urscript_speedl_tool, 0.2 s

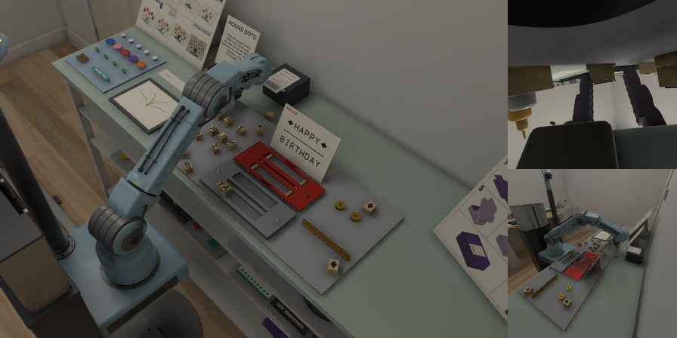R -137 1062 1271, -75 67 -1, 1 0 -100, 34. Camera 1087, 0 74 67, 100 0 0

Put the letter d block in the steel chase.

speedl(in_tool([0.000, -0.010, -0.013, 0.00, 0.00, 0.00]), a=5)
rq_move(136)
